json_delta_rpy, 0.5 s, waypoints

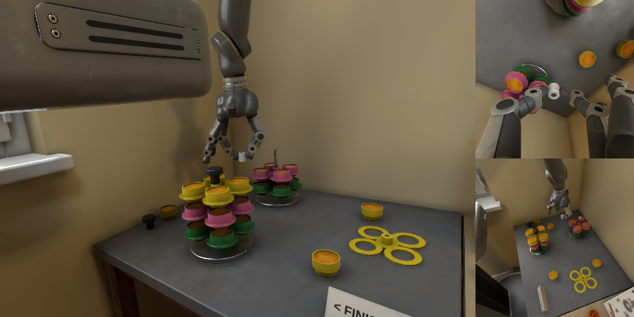R 553 194 171, 12 6 -99, -46 89 0, 15, tips 0 -22 175, 30 95 176, 0 16 177, -30 94 176. Camera -59 -277 324, 76 61 -22, 61 -79 -8

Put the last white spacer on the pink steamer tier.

{"arm": {"position": {"x": 105.1, "y": -45.2, "z": 25.6}, "rotation": {"roll": -0.2, "pitch": -0.4, "yaw": -27.4}, "grip": 0.00, "thumb": {"thumb_x": 0.0, "thumb_y": 10.0, "thumb_z": -3.5}, "index": {"index_x": 0.0, "index_y": -0.4, "index_z": 0.2}, "middle": {"middle_x": 0.0, "middle_y": -15.7, "middle_z": -6.1}, "ring": {"ring_x": 0.0, "ring_y": 0.1, "ring_z": -0.1}}}
